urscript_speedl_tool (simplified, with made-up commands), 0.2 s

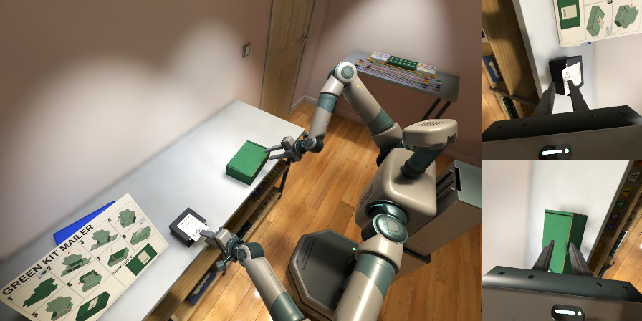R 188 864 865, -66 65 38, 56 76 -31, 40. L -111 903 414, -66 57 49, -46 -82 34, 33. Base. Camera 1845, 3 73 68, 100 -4 0

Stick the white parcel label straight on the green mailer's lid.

right: speedl(in_tool([0.000, 0.000, 0.000, 0.00, 0.00, 0.00]), a=5)
right: rq_move(176)
left: speedl(in_tool([0.002, -0.003, 0.001, 0.00, 0.00, 0.00]), a=5)
left: rq_move(189)
set_base([0.000, 0.000, 0.00])
